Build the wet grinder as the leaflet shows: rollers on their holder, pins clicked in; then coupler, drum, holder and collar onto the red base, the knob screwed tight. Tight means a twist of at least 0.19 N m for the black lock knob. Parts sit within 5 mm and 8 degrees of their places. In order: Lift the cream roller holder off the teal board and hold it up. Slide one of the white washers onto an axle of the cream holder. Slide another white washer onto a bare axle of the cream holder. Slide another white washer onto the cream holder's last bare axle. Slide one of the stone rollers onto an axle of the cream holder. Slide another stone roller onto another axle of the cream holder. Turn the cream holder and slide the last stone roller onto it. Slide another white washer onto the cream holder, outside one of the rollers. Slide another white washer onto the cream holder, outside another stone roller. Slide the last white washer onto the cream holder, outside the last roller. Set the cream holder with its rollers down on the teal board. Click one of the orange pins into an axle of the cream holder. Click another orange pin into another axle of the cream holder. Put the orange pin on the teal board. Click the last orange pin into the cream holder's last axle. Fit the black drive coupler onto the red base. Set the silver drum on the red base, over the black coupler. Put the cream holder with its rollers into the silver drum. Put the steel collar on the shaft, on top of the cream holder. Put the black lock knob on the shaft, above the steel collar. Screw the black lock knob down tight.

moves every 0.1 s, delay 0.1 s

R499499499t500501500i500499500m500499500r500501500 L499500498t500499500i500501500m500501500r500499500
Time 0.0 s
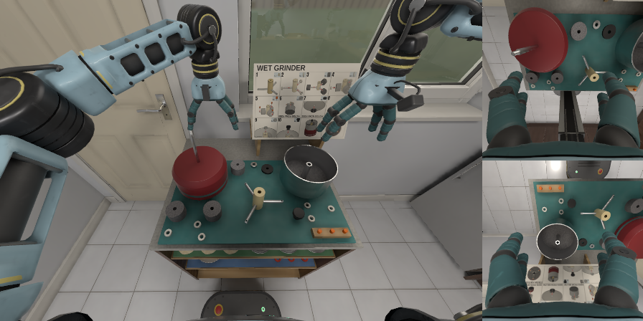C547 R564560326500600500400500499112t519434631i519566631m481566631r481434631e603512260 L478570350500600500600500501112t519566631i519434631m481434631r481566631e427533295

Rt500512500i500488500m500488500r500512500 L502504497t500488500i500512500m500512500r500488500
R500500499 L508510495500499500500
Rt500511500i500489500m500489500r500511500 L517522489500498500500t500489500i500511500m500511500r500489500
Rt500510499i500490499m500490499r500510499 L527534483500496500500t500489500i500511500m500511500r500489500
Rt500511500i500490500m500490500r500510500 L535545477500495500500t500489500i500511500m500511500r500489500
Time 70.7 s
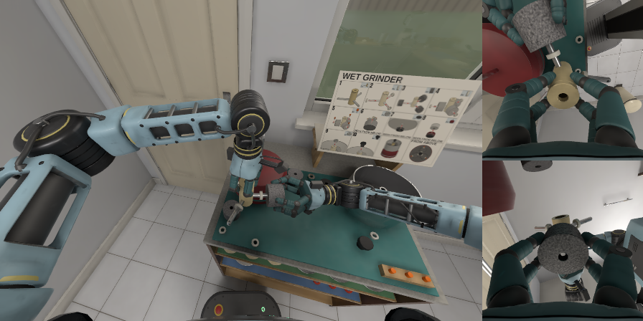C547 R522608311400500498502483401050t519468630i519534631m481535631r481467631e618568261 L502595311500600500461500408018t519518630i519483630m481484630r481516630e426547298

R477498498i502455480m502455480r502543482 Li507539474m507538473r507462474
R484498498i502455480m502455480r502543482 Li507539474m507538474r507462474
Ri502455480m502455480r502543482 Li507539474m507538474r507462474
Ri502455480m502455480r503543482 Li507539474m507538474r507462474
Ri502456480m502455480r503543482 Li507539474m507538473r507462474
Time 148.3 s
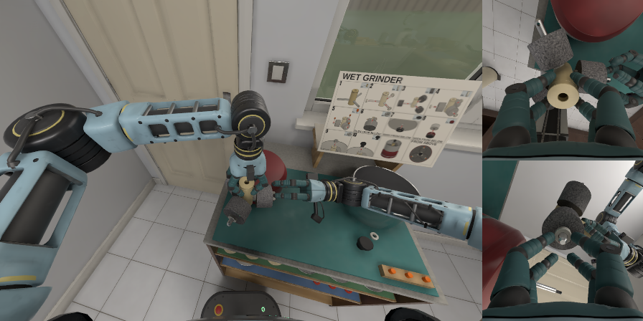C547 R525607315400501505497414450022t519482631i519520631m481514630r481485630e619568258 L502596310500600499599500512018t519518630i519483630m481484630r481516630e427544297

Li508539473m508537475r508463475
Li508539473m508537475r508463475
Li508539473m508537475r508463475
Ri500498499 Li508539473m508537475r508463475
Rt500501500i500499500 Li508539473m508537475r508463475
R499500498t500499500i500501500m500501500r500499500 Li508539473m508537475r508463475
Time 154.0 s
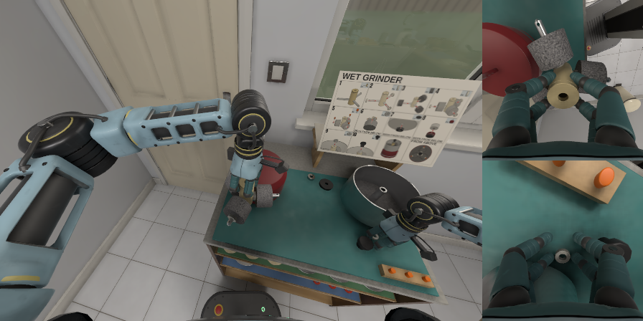C547 R618651292501600495402500482028t519478631i519522631m481522631r481478631e626555230 L502595311499600500461499408018t519518630i519483630m481484630r481516630e427548298

Li508539473m508537475r508463475
Rt500505500i500495500m500496500r500505500 Li508539473m508537475r508463475
R499499499 Li508539473m508537475r508463475
Rt500505500 Li508539473m508537475r508463475
Rt500501500i500499500m500498500r500503500 Li508539473m508537475r508463475
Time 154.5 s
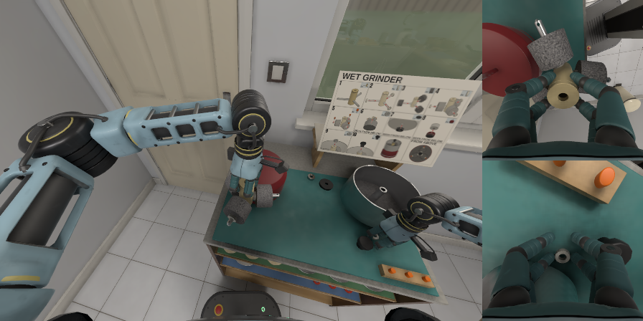C547 R618651292501600495402501482019t519483631i519518631m481519631r481479631e626555230 L502595311499600500461499408018t519518630i519483630m481484630r481516630e427548298

Rt500501500i500498500m500498500r500504499 Li508539473m508537475r508463475
Rt500502499i500498499m500497499r500505498 Li508539473m508537475r508463475
Li508539473m508537475r508463475
R499499498r500504499 Li508539473m508537475r508463475
Ri500499500 Li508539473m508537475r508463475
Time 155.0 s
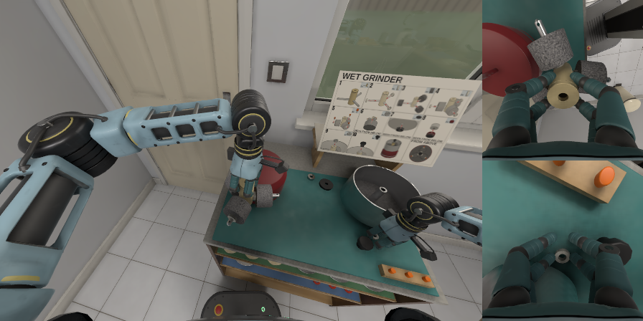C547 R618651292501600495402500482014t519485630i519516630m481519631r481480631e626555230 L502595311499600500461499408018t519518630i519483630m481484630r481516630e427548298

Li508539473m508537475r508463475
Li508539473m508537475r508463475
Li508539473m508537475r508463475
Li508539473m508537475r508463475
Li508539473m508537475r508463475
Li508539473m508537475r508463475
R500498498 Li508539473m508537475r508463475
R501498497 Li508539473m508537475r508463475
R505498493 Li508539473m508537475r508463475
R509498489 Li508539473m508537475r508463475
R515498483 Li508539473m508537475r508463475
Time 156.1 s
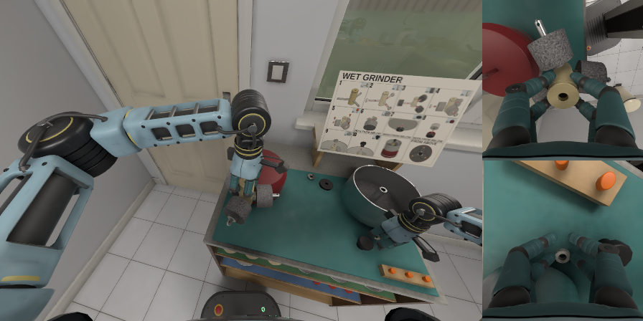C547 R620651291501600495402500482014t519485630i519515630m481519631r481480631e625554229 L502595311499600500461499408018t519518630i519483630m481484630r481516630e427548298

R519498479 Li508539473m508537475r508463475
R521498478500500500500 Li508539473m508537474r508463475
R520499480 Li508539473m508537474r508463475
R515499484t500499500i500501500 Li508539473m508537475r508463475
R510500488t500496501i500503501m500501500r500501500 Li508539473m508537475r508463475
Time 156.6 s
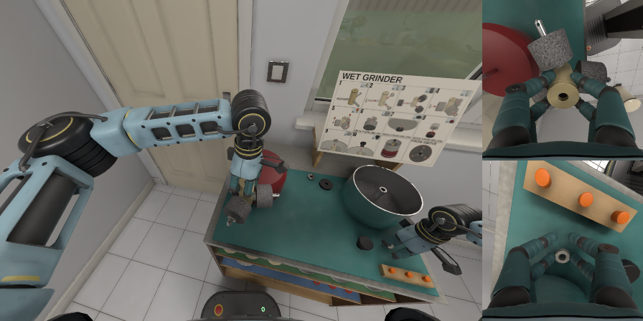C547 R628650284501600495402500481014t519485630i519515630m481519631r481480631e625551223 L502595311499600500461499408018t519518630i519483630m481484630r481516630e427548298

R505500492t500494501i500506501m500503500r500498500 Li508539473m508537475r508463475
Rt500494501i500506501 Li508539473m508537475r508463475
Rm500502500r500497500 Li508539473m508537475r508463475
R500498498r500498500 Li508539473m508537474r508463475
R499494498r500499500 Li508539473m508537474r508463475
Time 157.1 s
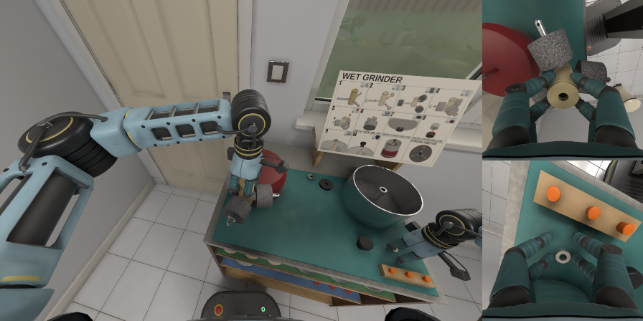C547 R629651282501600495402500481026t519479631i519521631m481522631r481478631e625551222 L502595311499600500461499408018t519518630i519483630m481484630r481516630e427548298

R499487499 Li508539473m508537475r508463475
R499477499 Li508539473m508537475r508463475
R499465499 Li508539473m508537475r508463475
R499460498 Li508539473m508537475r508463475
R499463498 Li508539473m508537475r508463475
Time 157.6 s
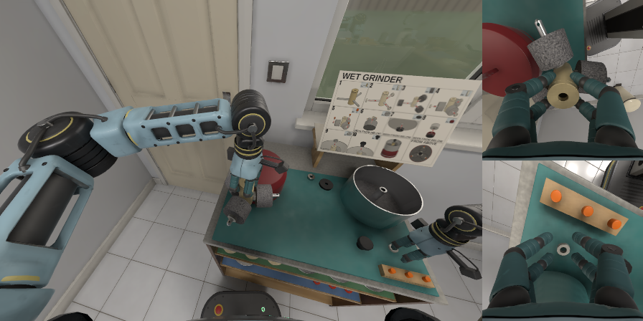C547 R629643282501600495402500481027t519478631i519522631m481522631r481478631e624549219 L502595311499600500461499408018t519518630i519483630m481484630r481516630e427548298

R499473499 Li508539473m508537474r508463475
R499484499 Li508539473m508537474r509463475
Li508539473m508537475r509463475
Li508539473m508537475r509463475
Li508539473m508537475r509463475
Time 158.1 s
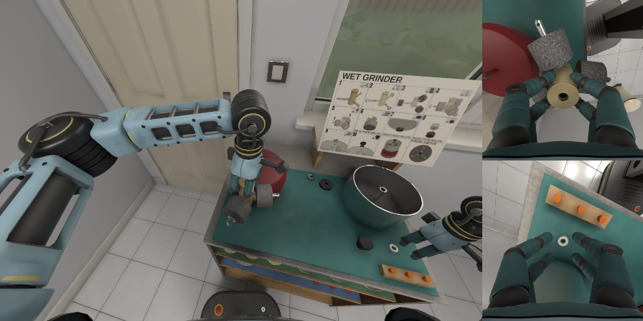C547 R629635282501600495402500481027t519478631i519522631m481522631r481478631e623547215 L502595311499600500461499408018t519518630i519483630m481484630r481516630e427548298

Li508539473m508537475r509463475
Li508539473m508537474r509463475 B500499498
Li508539473m508537474r509463475 B497492488
R500499498 Li508539473m508537475r509463475 B492480471
L503494497501501500500i508539473m508537475r509463475 B487469454
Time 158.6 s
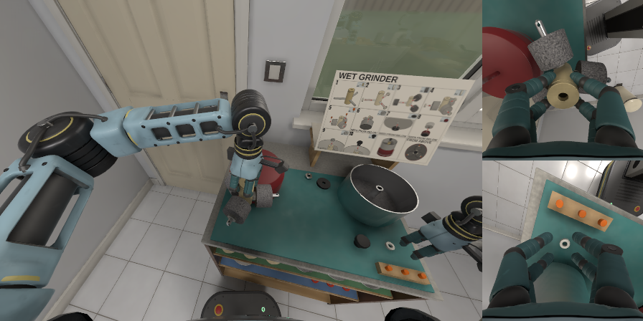C547 R630634282502600495402501481027t519478631i519522631m481522631r481478631e624546216 L502595311500600499461499408018t519518630i519483630m481484630r481516630e427548297

Li508539473m508537475r509463475 B483462444
Li508539473m508537475r509463475 B483461442
Li508539473m508537475r509463475 B485465448
Li508539473m508537474r509463475 B489474461
Li508539473m508537474r509463475 B494487480
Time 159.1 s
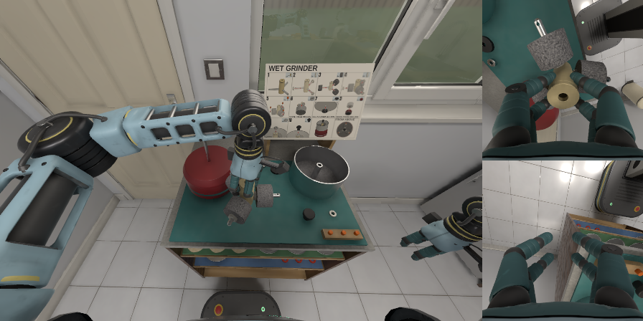C547 R628635282500600495402499482027t519478631i519522631m481522631r481478631e618546218 L501595311499600500460500408018t519518630i519483630m481484630r481516630e421548298

Li508539473m508537475r509463475
Li508539473m508537475r509463475
Li508539473m508537475r509463475
Li508539473m508537475r509463475
Li508539473m508537475r509463475
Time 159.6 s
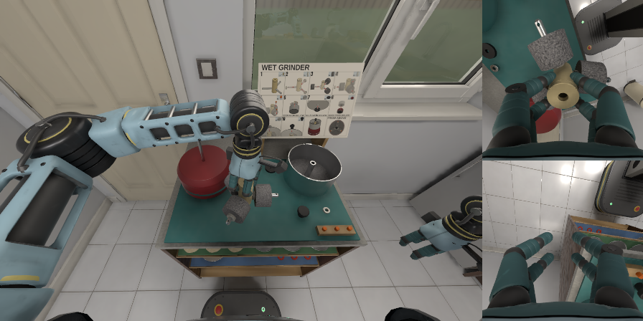C547 R630634282502600495402501481027t519478631i519522631m481522631r481478631e624547215 L502595311500600500460500408018t519518630i519483630m481484630r481516630e428548297

Li508539473m508537475r509463475
Li508539473m508537475r509463475
Li508539473m508537474r509463475
Li508539473m508537475r509463475
Li508539473m508537475r509463475
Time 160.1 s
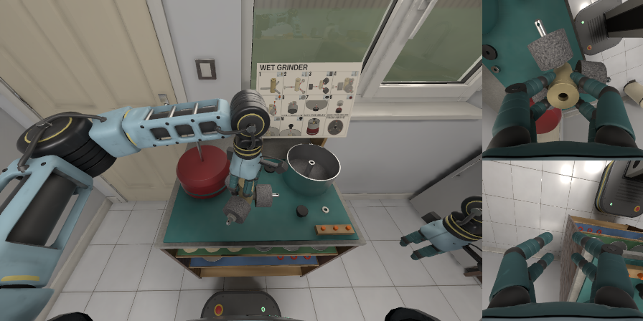C547 R629634282501600495402500481027t519478631i519522631m481522631r481478631e623547215 L502595311500600500460500408018t519518630i519483630m481484630r481516630e427548298

Li508539473m508537475r509463475
Li508539473m508537475r509463475
Li508539473m508537475r509463475
Li508539473m508537475r509463475
R496499501t500498500i500502500m500502500r500499500 L498495500i508539473m508537475r509463475
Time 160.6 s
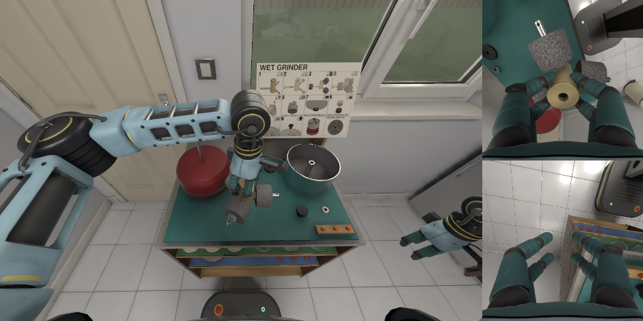C547 R629635282501600495402500481027t519478631i519522631m481522631r481478631e623547215 L502595311500600500460500408018t519518630i519483630m481484630r481516630e426548298

R490499506501500500500 L498495502i508539473m508537475r509463475
R481500516 L498495505i508539473m508537475r509463475
R468500528502500500500 L497494507i508539473m508537475r509463475
R456500538503500501500 L496494507i508539473m508537474r509463475
R448499545504500501500 Li508539473m508537475r509463475
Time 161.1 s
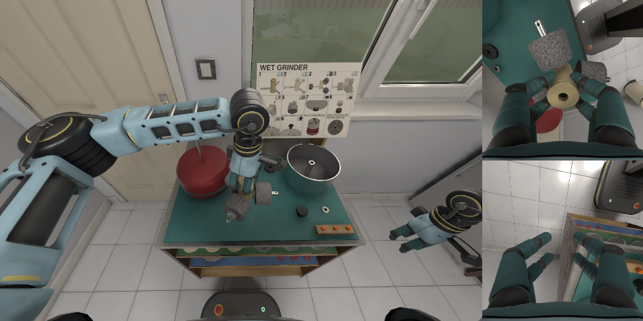C547 R623635288501600496402500481031t519476631i519524631m481524631r481477631e624548219 L501595313500600500460500408018t519518630i519483630m481484630r481516630e426548298

R444499549504500501500 Li508539473m508537475r509463475
R443499550504500501500 Li508539473m508537475r509463475
R442499550504500501500 Li508539473m508537475r509463475
R442499551504500501500 Li508539473m508537475r509463475
R444500549504500501500 L499495498i508539473m508537475r509463475
